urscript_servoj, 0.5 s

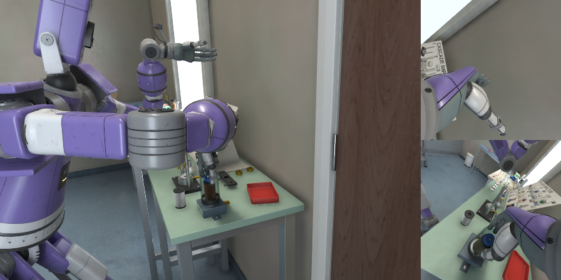R joints 114 24 -96 94 114 -55 -48, 441 57 116, 0 0 -100, -31 95 0, 50, tips 15 14 124, 24 79 125, 5 80 125, -10 43 56. L joints 67 48 23 132 35 -98 123, 483 400 498, 94 -33 3, -32 -90 28, 96, tips 15 12 123, 21 -106 124, 4 -106 125, -13 -107 122. Torso joints 422. Base. Camera 442 -757 473, 1 96 -28, 100 -4 -8
servoj([1.9965, 0.4272, -1.6801, 1.6449, 1.9848, -0.9673, -0.8299]) # right
rq_move(122) # right
set_thumb([0.015, 0.014, 0.124]) # right
set_index([0.024, 0.079, 0.125]) # right
set_middle([0.005, 0.080, 0.125]) # right
set_ring([-0.010, 0.043, 0.056]) # right
servoj([1.1776, 0.8337, 0.3949, 2.3017, 0.6022, -1.7050, 2.1436]) # left
rq_move(0) # left
set_thumb([0.015, 0.012, 0.123]) # left
set_index([0.021, -0.106, 0.124]) # left
set_middle([0.004, -0.106, 0.125]) # left
set_ring([-0.013, -0.107, 0.122]) # left
set_torso([0.422])
set_base([0.000, 0.000, 0.0000])

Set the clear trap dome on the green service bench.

servoj([1.9669, 0.0756, -1.6276, 1.1294, 2.1484, -1.6735, -1.8663]) # right
rq_move(162) # right
set_thumb([0.018, 0.053, 0.113]) # right
set_index([0.022, 0.060, 0.122]) # right
set_middle([0.005, 0.058, 0.119]) # right
servoj([1.1763, 0.8337, 0.3973, 2.3036, 0.6034, -1.7056, 2.1433]) # left
set_base([0.000, 0.000, -0.0001])
